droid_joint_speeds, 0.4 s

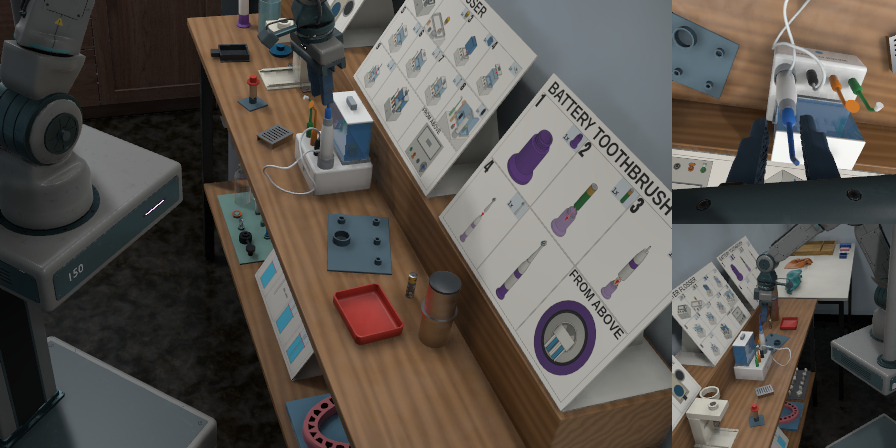R joints -86 22 -36 109 19 44 -20, 337 413 1023, 10 14 -98, -86 51 -2, 25. Torso joints 528. Base. Camera 942 -789 1811, -32 71 -63, 88 47 8

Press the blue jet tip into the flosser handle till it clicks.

[-0.16, -0.29, -0.07, 0.15, -0.22, 0.08, 0.19, 0.36, 0.000, 0.000, 0.000, 0.000]
